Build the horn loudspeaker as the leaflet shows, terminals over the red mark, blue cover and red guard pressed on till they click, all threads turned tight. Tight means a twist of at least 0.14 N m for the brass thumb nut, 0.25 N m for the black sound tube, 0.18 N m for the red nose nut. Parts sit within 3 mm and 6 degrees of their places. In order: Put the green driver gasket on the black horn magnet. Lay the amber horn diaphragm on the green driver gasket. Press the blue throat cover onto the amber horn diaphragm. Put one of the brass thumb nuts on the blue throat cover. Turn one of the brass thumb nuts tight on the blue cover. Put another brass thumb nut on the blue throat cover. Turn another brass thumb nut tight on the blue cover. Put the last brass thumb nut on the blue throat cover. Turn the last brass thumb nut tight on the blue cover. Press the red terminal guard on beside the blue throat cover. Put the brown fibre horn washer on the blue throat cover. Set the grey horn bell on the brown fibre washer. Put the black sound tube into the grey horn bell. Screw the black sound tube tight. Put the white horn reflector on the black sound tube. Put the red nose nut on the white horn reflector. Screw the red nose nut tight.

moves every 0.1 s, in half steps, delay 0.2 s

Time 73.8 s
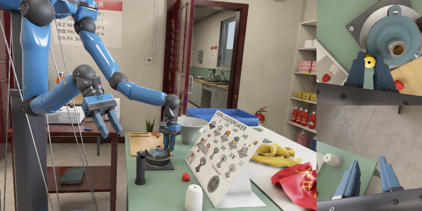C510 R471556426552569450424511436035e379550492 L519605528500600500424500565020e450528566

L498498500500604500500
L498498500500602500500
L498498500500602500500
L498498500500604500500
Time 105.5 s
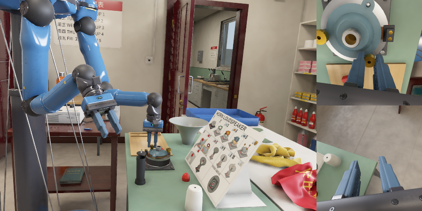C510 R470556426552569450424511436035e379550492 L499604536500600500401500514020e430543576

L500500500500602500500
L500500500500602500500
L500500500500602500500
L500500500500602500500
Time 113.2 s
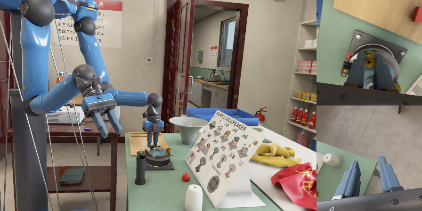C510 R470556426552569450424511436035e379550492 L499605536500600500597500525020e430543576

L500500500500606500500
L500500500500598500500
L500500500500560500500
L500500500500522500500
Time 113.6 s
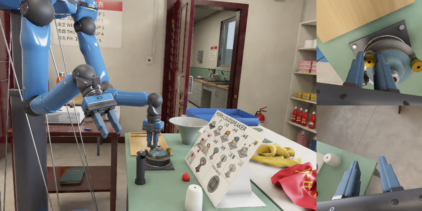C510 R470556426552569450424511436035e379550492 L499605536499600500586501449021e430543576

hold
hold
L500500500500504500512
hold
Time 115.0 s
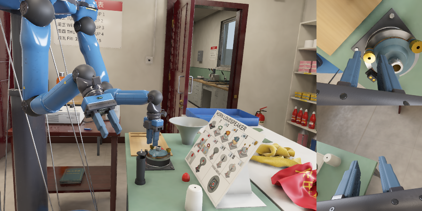C510 R470556426552569450424511436035e379550492 L499600536500600500571501429032e430543576

L503508580500404500500
L503510580500402500500
L501510580502402500500
L503510580502402500500
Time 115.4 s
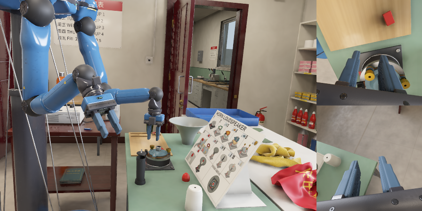C510 R470556426552569450424511436035e379550492 L500600551500600500599500484035e426545582

L503510580500402500500
L503510580500400500500
L503510580502402500500
L503510580502402500500
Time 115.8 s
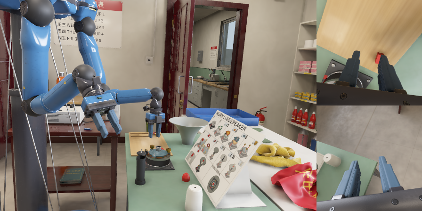C510 R470556425552569450424511436035e379550492 L500602569500600499583501556035e423547588

L503510578500402500500
L503508578500402500500
L503508580502402500500
L503510580502402500500
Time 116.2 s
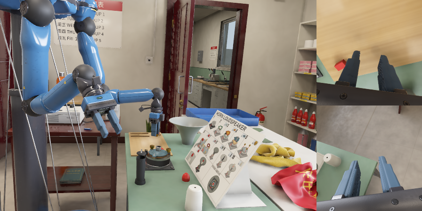C510 R470556426552569450424511436035e379550492 L502605588500600499513501599035e422547594

L503510580500400500500
L503510580500402498500
L503510580502402500500
L503510580502402500500
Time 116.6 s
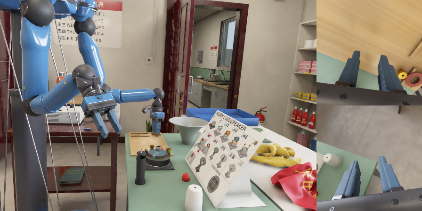C510 R470556426552569450424511436035e379550492 L502607604500600499449501586035e423547597

L501508578502404500500
L501506567500416500500
L502506553500432500500
L500504531502460500500
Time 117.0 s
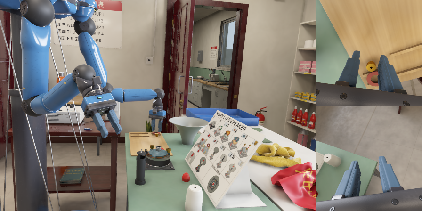C510 R470556426552569450424511436035e379550492 L503609623500600500402500522035e427546603

L500500510
hold
hold
hold
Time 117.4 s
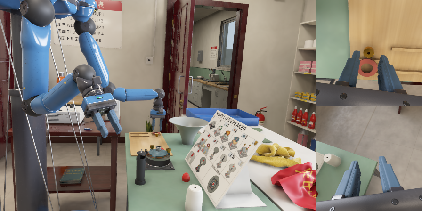C510 R470556426552569450424511436035e379550492 L504610629500600500400500497035e428545604

L500518500
L502534500
L502536500
L500530500498500498500
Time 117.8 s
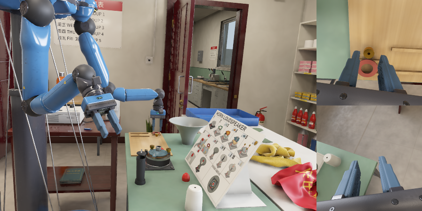C510 R470556426552569450424511436035e379550492 L504612629500600500400500497035e428545604

L500518500
hold
hold
L500500500500500500475
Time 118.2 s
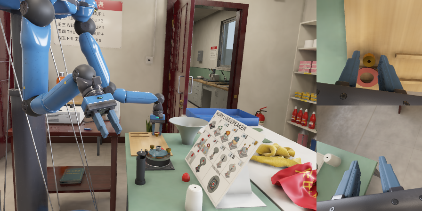C510 R470556426552569450424511436035e379550492 L504618629500600499400500497035e429545604

hold
hold
L500498500
hold
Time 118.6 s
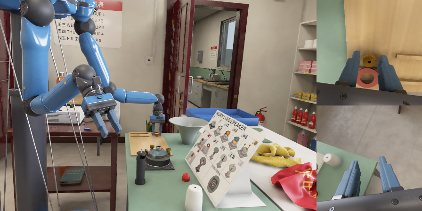C510 R470556426552569450424511436035e379550492 L504618629500600499400500497031e429545604

hold
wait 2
L498478500
L499456496
L501444476500496500500
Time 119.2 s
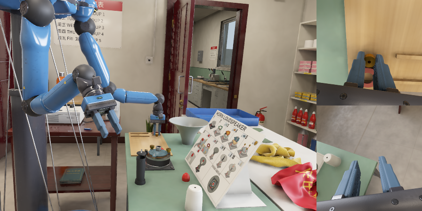C510 R470556426552569450424511436035e379550492 L504618629501600499400501497020e429545604

L499442451500492500500
L499444431500490500500
L499450418500486502500
L501460409500484502500
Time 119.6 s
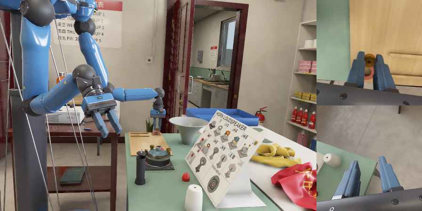C510 R470556426552569450424511436035e379550492 L504607623501600500400501494020e426546602

L502472405500484500500
L500482402498482500500
L499486400498482502500
L499488398500482500500
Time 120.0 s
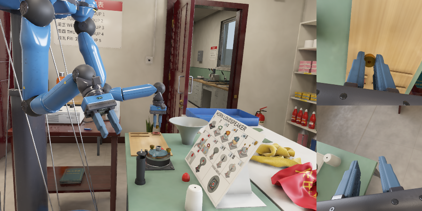C510 R470556426552569450424511436035e379550492 L504597601501600501402501481020e424547595

L501492398500484500500
L501494400498484500500
L501494400498482500500
L499494400498482500500
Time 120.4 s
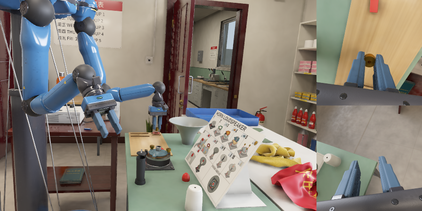C510 R470556426552569450424511436035e379550492 L503595582501600501405501470020e424547591

L499494400498482500500
L499494400500484500500
L501494398500484500500
L501496398498482500500
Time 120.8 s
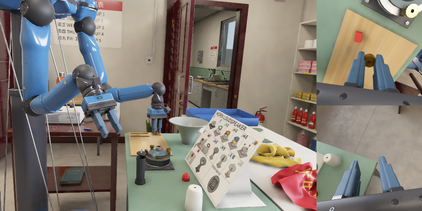C510 R470556426552569450424511436035e379550492 L503594560501600500410501457020e427545585

L501498400498482500500
L501500400498484500500
L501504400498484500500
L500510406500484500500
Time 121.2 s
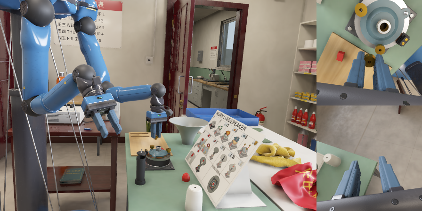C510 R470556426552569450424511436035e379550492 L502594537501600501416501446020e432542575

L499516418500486500500
L500526449498490500500
L500530480
L501520496
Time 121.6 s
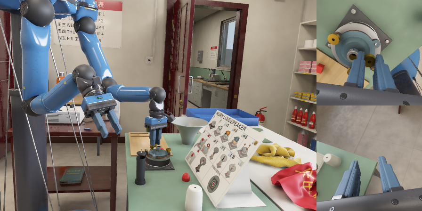C510 R470556426552569450424511436035e379550492 L502596517500600501423501436020e438536564

L500508502
L500502502
hold
hold
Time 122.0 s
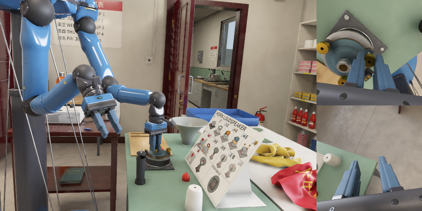C510 R470556426552569450424511436035e379550492 L502601514500600500424500435020e439535563

L500506500
L500512502
L500514502
L500514500
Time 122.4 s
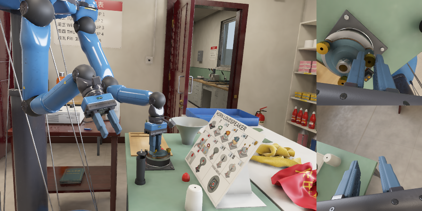C510 R470556425552569450424511436035e379550492 L502601514500600500424500435020e439535563

L500508500
hold
hold
hold
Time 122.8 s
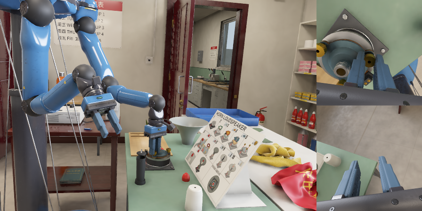C510 R470556426552569450424511436035e379550492 L502604514500600500424500435020e439534563

L502500500500546500500
L502500498500592500500
L502500498500608500500
L502500498500610500500
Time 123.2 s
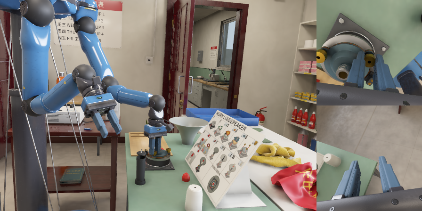C510 R470556426552569450424511436035e379550492 L502604514500600500411500454020e439534563

L500500498500612500500
L500500498500612500500
L500500498500612500500
L500500498500612500500
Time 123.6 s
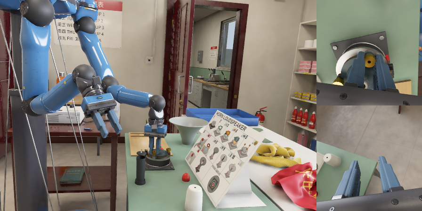C510 R470556426552569450424511436035e379550492 L502604514500600500410500544020e439534563

L500500500500610500500
L498500500500610500500
L498500500500610500500
L498500500500610500500
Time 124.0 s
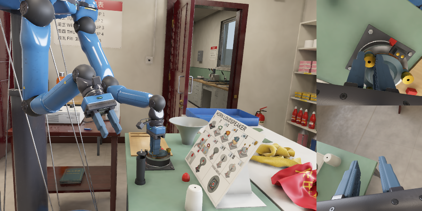C510 R470556426552569450424511436035e379550492 L502604514500600500463500593020e439534563

L498500500500610500500
L498500500500612500500
L498500500500610500500
L498500502500610500500
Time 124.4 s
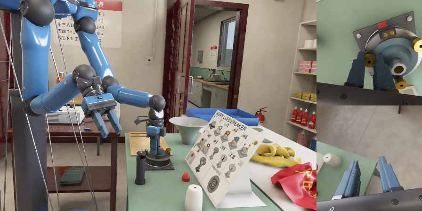C510 R470556426552569450424511436035e379550492 L502604514500600500544500590020e439534563

L500500502500610500500
L500500502500610500500
L500500502500610500500
L500500502500610500500
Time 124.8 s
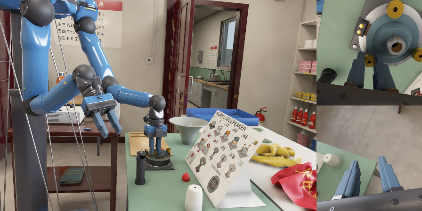C510 R470556425552569450424511436035e379550492 L502604514500600500596500527020e439534563

L500500502500610500500
L500500502500610500500
L500500502500612500500
L502500502500612500500
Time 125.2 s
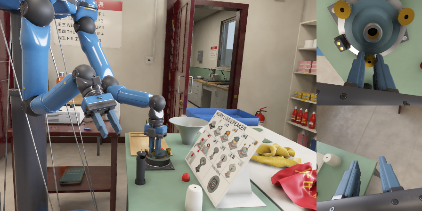C510 R470556425552569450424511436035e378550492 L502604514500600500585500447020e439534563

L502500502500610500500
L502500500500608500500
L502500500500610500500
L502500500500604500510
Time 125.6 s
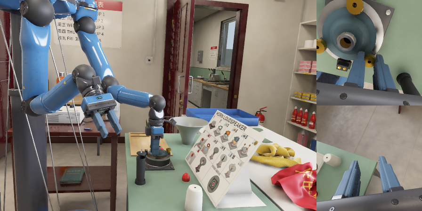C510 R470556425552569450424511436035e378550492 L502604514499600500517500401020e439534563

L502500500500564498509
L502500500500522498500
hold
hold
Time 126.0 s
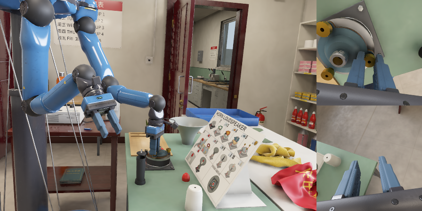C510 R470556426552569450424511436035e379550492 L502604514500600500459500409020e439534562

hold
hold
hold
hold
hold
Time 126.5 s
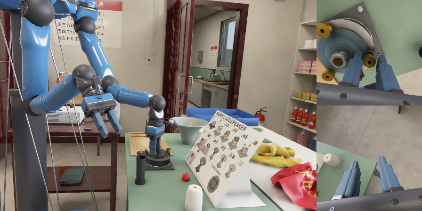C510 R470556426552569450424511436035e379550492 L502604515500600500458500409029e439534562

L500498500500454500500
L500500500500408500500
L500500500500390500500
L498500500500390500500
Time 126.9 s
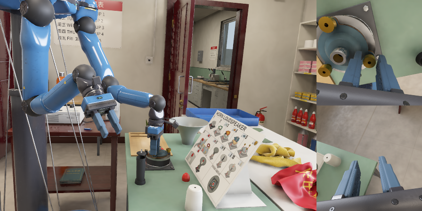C510 R470556426552569450424511436035e379550492 L502604514500600500481500402029e439534562

L498498500500390500500
L498500500500390500500
L500500500500390500500
L500500500500390500500
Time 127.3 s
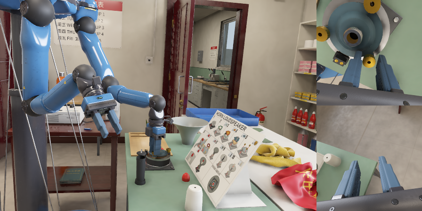C510 R470556426552569450424511436035e379550492 L502604514500600500560500420029e439534562

L500498500500390500500
L500498500500390500500
L500500500500390500500
L500500502500390500500
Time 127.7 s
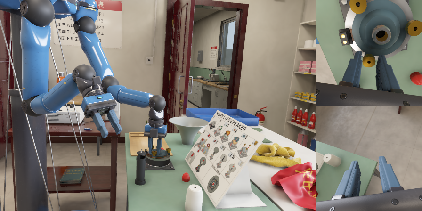C510 R470556426552569450424511436035e379550492 L502604514500600500600500491029e439534562

L498500500500390500500
L498500500500390500500
L500500500500390500500
L500498500500390500500
